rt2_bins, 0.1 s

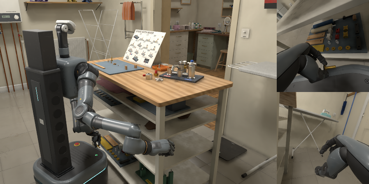R 32 -808 629, 62 -2 -78, 52 -74 43, 23, tips 17 19 123, 26 74 125, 6 44 75, -13 40 66. L 225 -38 269, -9 -9 -99, -94 -32 12, 5, tips 16 -31 124, 25 -61 125, 6 -44 68, -13 -40 60. Base. Camera -808 -1313 1288, 73 60 -34, 63 -78 -1

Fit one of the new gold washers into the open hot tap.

0 128 128 128 128 128 128 192 128 128 128 128 128 128 128 128 128 128 128 128 126 134 135 129 133 124 255 128 128 128 128 128 128 128 128 128 128 128 128 128 128 128
